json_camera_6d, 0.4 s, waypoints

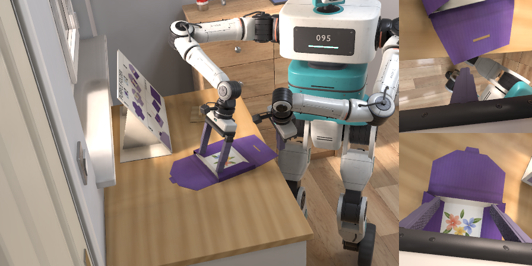R 40 91 1773, -23 89 39, -44 -45 78, 119. L 285 45 1797, 11 57 81, -37 -73 57, 0. Base. Camera 1064, -10 -83 -54
{"right": {"position": [0.040, 0.091, 1.773], "rotation": [-0.868, -0.003, -0.496, -0.442, -0.451, 0.776], "gripper": 0.119}, "left": {"position": [0.285, 0.045, 1.797], "rotation": [-0.922, 0.366, -0.129, -0.371, -0.733, 0.570], "gripper": 0.000}, "base": [0.000, 0.000, 0.000]}

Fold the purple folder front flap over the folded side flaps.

{"right": {"position": [0.042, 0.099, 1.782], "rotation": [-0.874, 0.011, -0.486, -0.440, -0.442, 0.782], "gripper": 0.120}, "left": {"position": [0.281, 0.056, 1.802], "rotation": [-0.927, 0.345, -0.146, -0.363, -0.733, 0.575], "gripper": 0.000}, "base": [0.000, 0.000, 0.000]}
